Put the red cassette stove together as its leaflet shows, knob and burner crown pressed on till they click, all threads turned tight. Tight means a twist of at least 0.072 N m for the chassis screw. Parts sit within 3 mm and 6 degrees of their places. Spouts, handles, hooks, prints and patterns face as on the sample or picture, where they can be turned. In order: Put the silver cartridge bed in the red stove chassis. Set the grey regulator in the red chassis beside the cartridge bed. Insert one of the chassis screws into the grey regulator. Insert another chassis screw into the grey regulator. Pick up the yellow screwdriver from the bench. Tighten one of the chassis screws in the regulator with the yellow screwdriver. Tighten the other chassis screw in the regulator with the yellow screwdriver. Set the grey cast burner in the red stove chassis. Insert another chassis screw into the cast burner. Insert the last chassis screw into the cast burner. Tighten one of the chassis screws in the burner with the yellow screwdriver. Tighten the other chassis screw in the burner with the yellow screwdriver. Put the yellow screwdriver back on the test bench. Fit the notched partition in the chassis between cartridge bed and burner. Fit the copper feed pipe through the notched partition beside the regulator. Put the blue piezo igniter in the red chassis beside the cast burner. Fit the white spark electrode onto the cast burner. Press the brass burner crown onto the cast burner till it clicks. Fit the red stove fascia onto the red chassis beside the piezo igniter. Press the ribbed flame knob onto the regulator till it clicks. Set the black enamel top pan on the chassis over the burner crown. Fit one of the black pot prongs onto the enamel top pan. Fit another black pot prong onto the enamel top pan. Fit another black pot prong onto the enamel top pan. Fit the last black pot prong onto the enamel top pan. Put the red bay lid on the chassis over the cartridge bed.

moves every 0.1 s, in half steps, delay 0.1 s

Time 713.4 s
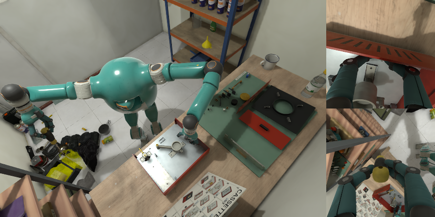C556 R334668338506594466508533594022t500479644i512517646m488520646e283657392 L509734344499600500578501437043t500516645i512485647m488426647e544659408

L498476494
L492466490i500500499
L492466488
L492470488i500501500
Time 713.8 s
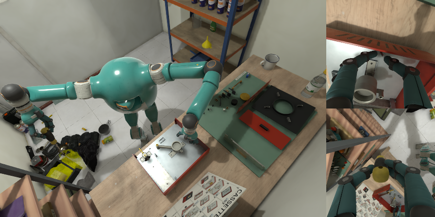C556 R334668338506594466508533594022t500479644i512517646m488520646e283657392 L508728342499600500578501437043t500516645i512485647m488426647e543658407

L496482493
hold
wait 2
L500500500
hold
